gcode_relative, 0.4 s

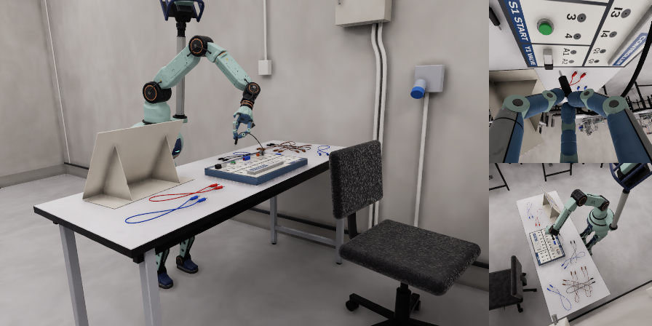R 561 -18 924, 15 -64 -75, 88 -26 40, 5, tips 0 -17 147, 7 1 142, -7 1 142. Base. Camera 1603 -1239 1174, -62 75 -23, 78 63 -3

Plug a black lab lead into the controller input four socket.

G91 G1 X53.8 Y-6.2 Z-4.2 A8.4 B-17.0 C-19.7 S0.0
